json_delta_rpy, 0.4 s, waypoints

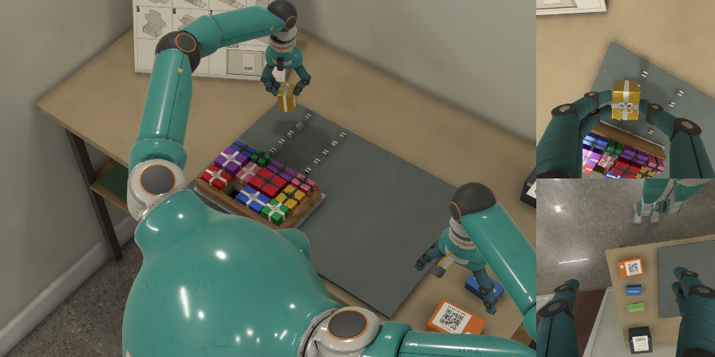R 301 -251 280, 0 0 -100, 0 100 0, 126, tips 0 -75 146, 12 74 147, -12 74 147. L 564 432 139, 2 1 -100, 49 -87 0, 32, tips 0 25 145, 12 -24 146, -12 -24 147. Base. Camera -485 -653 1620, 42 48 -77, 70 -72 -6

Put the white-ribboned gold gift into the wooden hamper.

{"right": {"position": {"x": -0.1, "y": 0.2, "z": -0.3}, "index": {"index_x": 0.0, "index_y": -0.1, "index_z": 0.0}, "middle": {"middle_x": 0.0, "middle_y": -0.1, "middle_z": 0.0}}, "left": {"position": {"x": -139.5, "y": -35.7, "z": 22.4}, "rotation": {"roll": -2.8, "pitch": -3.6, "yaw": -12.5}, "grip": 0.14, "thumb": {"thumb_x": 0.0, "thumb_y": -12.3, "thumb_z": -3.5}, "index": {"index_x": 0.0, "index_y": 8.7, "index_z": -2.8}, "middle": {"middle_x": 0.0, "middle_y": 9.5, "middle_z": -3.0}}, "base": {"forward": -0.2, "left": -0.1, "turn_left": 0.0}}
